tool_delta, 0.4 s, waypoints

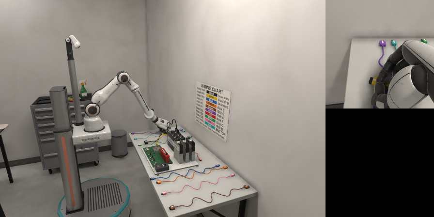R 15 808 1879, 4 88 46, 100 0 -9, 0, tips 25 55 154, 27 72 155, 10 64 90, -14 61 80, -31 59 72. Base. Camera 814, 0 29 96, 100 1 0

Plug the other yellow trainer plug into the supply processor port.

R502500496500500500512t500486502i497520501m499498511r500498508l501496510 B500500500
